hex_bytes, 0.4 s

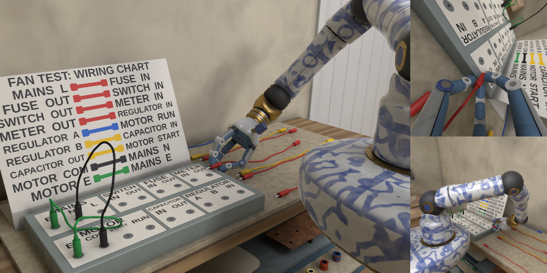R 32 404 922, -65 56 -52, -76 -41 51, 13, tips 0 -14 146, 19 10 148, -6 8 144. Base. Camera 461, 0 34 94, 100 0 0

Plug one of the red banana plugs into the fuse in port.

8E788471E800800800FFF8008137F88027F17FA8287F47E7800800800
